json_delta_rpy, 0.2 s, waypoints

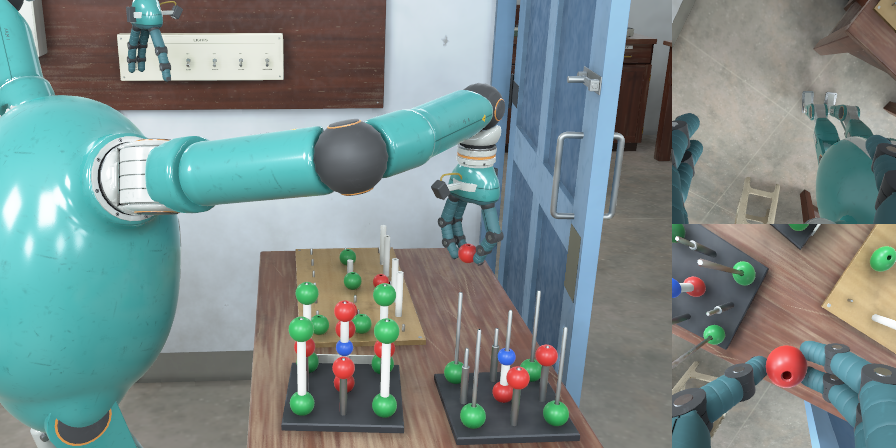R 456 -470 184, 0 0 -100, 0 100 0, 23, tips 0 -20 145, 12 20 147, -12 20 146. L 294 326 389, 0 0 -100, 0 -100 0, 126, tips 0 75 145, 12 -74 147, -12 -74 147. Base. Camera -439 -1275 657, 58 74 -34, 79 -61 1

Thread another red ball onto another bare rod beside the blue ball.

{"right": {"position": {"x": -15.9, "y": -48.9, "z": 0.5}, "rotation": {"roll": -0.2, "pitch": 0.3, "yaw": 3.0}, "grip": 0.06, "thumb": {"thumb_x": 0.0, "thumb_y": 8.3, "thumb_z": -2.8}, "index": {"index_x": 0.0, "index_y": -7.5, "index_z": -2.1}, "middle": {"middle_x": 0.0, "middle_y": -5.3, "middle_z": -1.4}}, "left": {"position": {"x": 0.0, "y": 0.1, "z": 0.0}}, "base": {"forward": -0.2, "left": -0.1, "turn_left": 0.0}}
